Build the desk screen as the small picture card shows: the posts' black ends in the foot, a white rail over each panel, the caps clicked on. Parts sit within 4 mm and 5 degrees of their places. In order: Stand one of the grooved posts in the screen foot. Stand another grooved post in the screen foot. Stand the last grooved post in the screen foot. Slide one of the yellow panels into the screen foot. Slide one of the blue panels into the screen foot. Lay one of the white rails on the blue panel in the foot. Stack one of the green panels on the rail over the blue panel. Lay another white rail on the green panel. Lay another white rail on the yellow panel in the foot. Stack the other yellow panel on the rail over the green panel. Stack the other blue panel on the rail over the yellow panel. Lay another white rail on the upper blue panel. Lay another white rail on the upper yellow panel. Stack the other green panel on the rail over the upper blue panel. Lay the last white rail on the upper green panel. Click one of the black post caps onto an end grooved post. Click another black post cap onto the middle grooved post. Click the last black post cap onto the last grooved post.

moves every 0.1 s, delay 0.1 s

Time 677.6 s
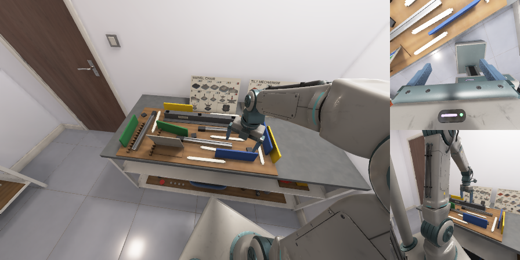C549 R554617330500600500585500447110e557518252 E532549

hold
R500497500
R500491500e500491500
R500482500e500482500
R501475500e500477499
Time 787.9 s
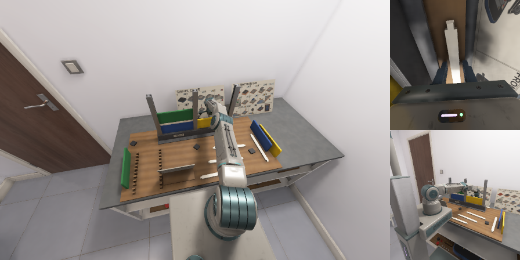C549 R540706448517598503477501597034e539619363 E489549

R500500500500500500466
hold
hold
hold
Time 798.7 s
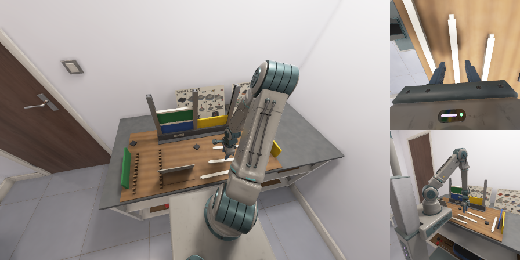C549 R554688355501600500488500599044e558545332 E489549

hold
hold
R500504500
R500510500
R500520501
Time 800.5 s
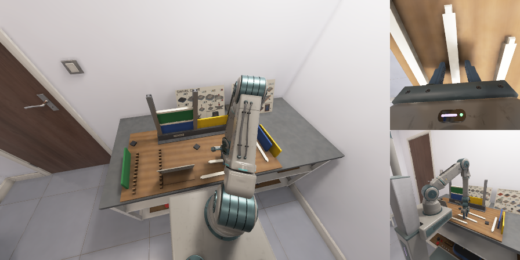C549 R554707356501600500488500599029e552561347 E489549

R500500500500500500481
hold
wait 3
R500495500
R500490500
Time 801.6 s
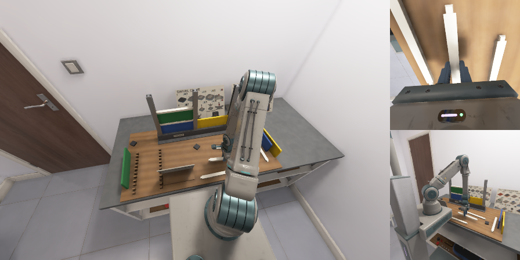C549 R554696356501600500488500599019e556551338 E489549

R500447500
R500445500
R500447500
R500453500
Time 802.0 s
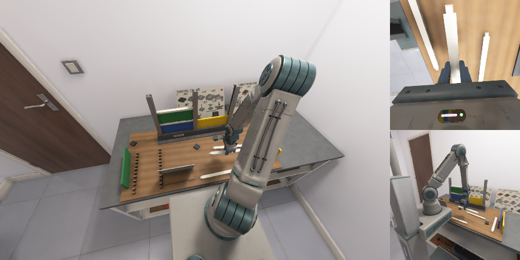C549 R554673356501600500488500599019e562536319 E489549

R500462500
R499469503
R498471508
R497468514
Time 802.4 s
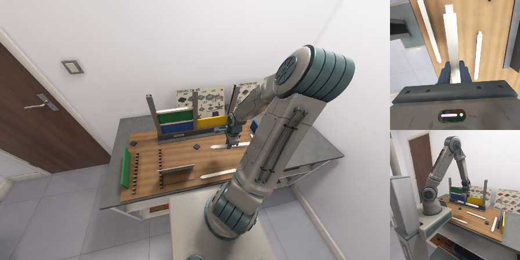C549 R554659357500600500488500599019e561529307 E489549

R496461521500499500500
R495456526
R493455531500499500500
R492456533500499500500
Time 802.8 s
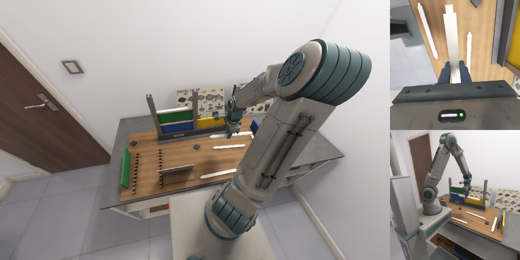C549 R551642367500600500487501599019e558525301 E489549

R491456536
R491457536500499500500
R489457536500498500500
R489458536
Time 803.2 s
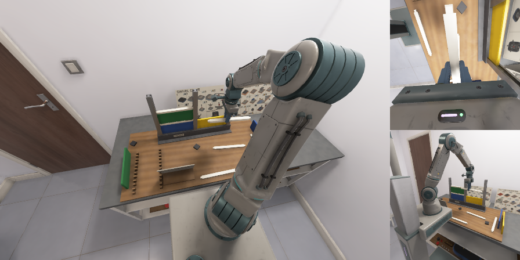C549 R547624381500600499485501599019e556526304 E489549

R489457536500499500500
R489458536500499500500
R487460537500499500500
R486462539500499500500
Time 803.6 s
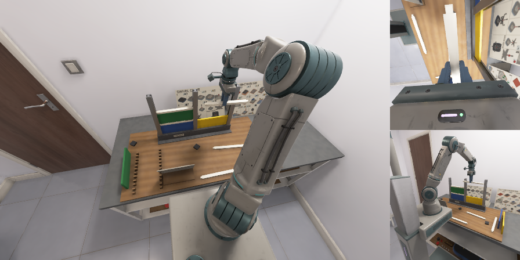C549 R542606396500600499483501599019e555529312 E489549

R485469542500498500500
R485478543500498500500
R485490542500498500500
R485498539501498500500
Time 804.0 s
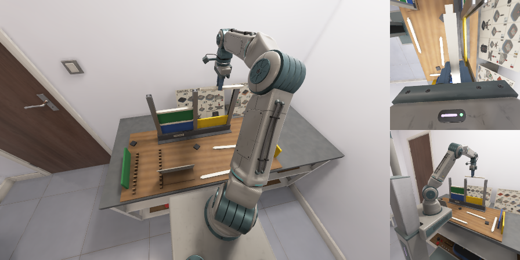C549 R535596413500600498480502598019e552539328 E489549

R489506531
R493510521
R496510510
R499508504
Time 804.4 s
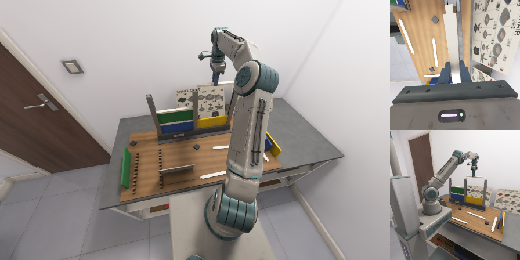C549 R531599422500600499479501598019e549547337 E489549

R500505500
hold
hold
hold
R500499500500499499500
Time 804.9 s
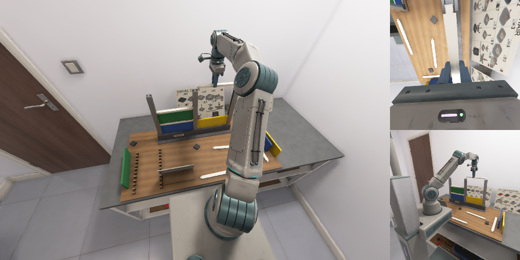C549 R531600422500600499479501598019e549547337 E489549

R500499500500499498500
R499501500500500497500
R499503500501500498500
R500506500
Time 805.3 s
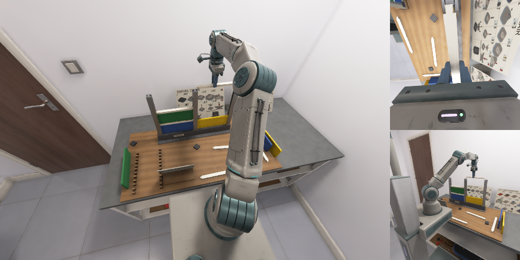C549 R531601423503600500478501598019e548547337 E489549

R501509500
R500511500
R499511500
R500508500
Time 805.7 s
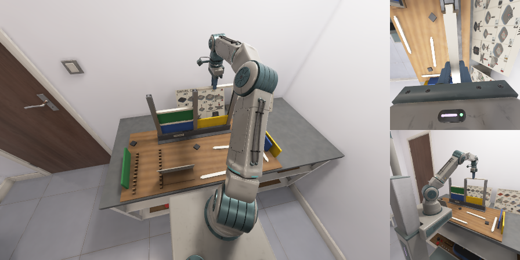C549 R531605423503600500478500598019e549547337 E489549

R500506500
hold
R500501500
hold
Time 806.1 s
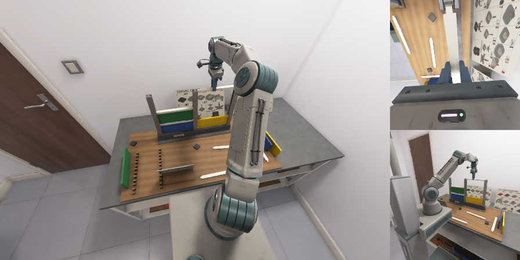C549 R531607423503600500478500598019e549547337 E489549

hold
R500504500
R500509500
R500518500
R500527500
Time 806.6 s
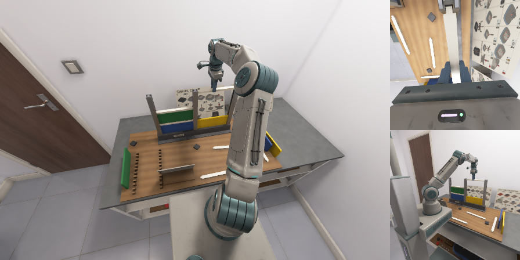C549 R531611423503600500478500598019e550548337 E489549

R500537500
R500543500
R500547500e507512509
R500548500
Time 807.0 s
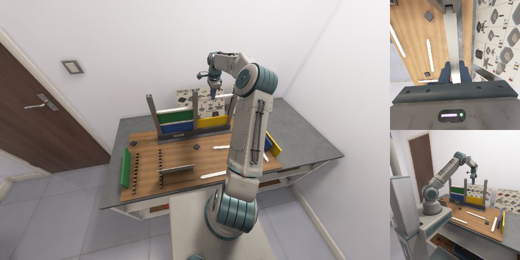C549 R531628423503600500478501598019e552551340 E489549

R500549500
R500548500
R500547499
R500543500
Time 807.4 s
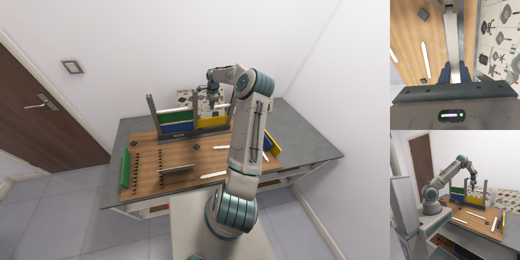C549 R531648423503600500478501598019e553557344 E489549

R500538500
R500533500
R500526500
R500520499
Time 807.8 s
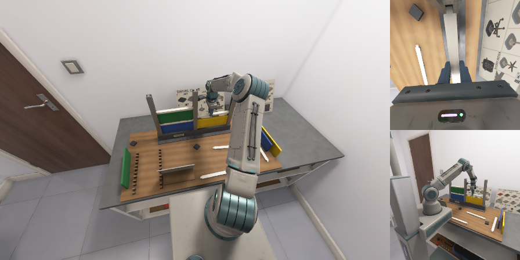C549 R531662423503600500478501598019e553563348 E489549

R500513500
R500508500
R500503500
hold
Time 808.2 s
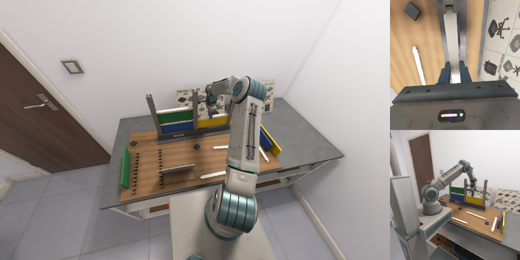C549 R531666423503600500478500598019e553565349 E489549

R500501500
hold
R500501500500500499517
hold
hold
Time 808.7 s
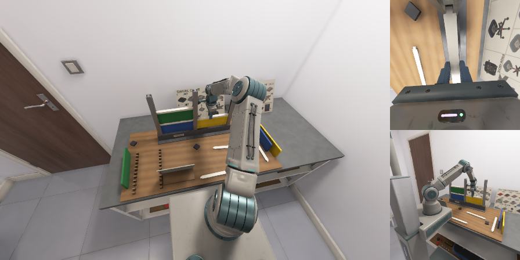C549 R531666423504600500479500598036e553565349 E489549

R500500500
R500499500
R500495500
R500488500
R500476500
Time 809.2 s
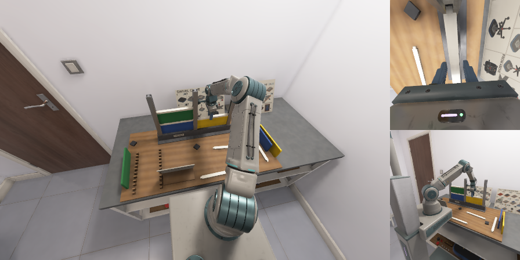C549 R531665423504600500478501598036e553564348 E489549

R500466500
R500457500
R501455499
R503458498499501500500
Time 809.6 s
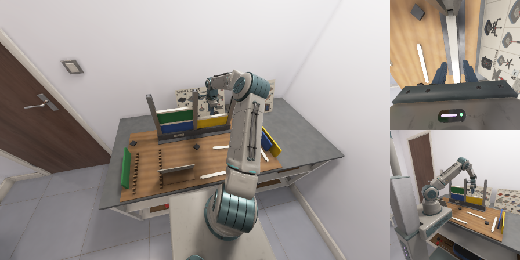C549 R531650423504600501478500598036e552557344 E489549

R507464496499503500484e505487489
R515470491500507500500
R524473486500511499500
R533477480500515499500
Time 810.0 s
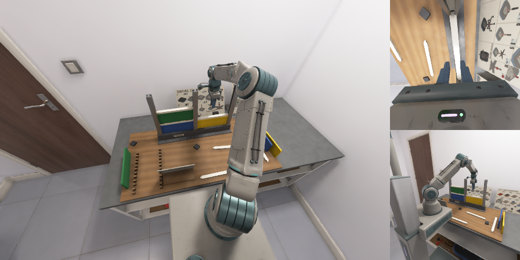C549 R536636420504600500485501599020e555550338 E489549

R538482478500517499500
R543489477500519499500
R544494477500519499500
R545500478499519500500
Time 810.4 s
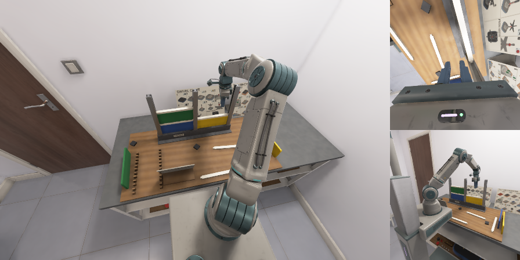C549 R552629412506600499510500599020e560542328 E489549

R546504480500519501500
R549509483500519502500
R550512484500519502500
R551513486501518502500
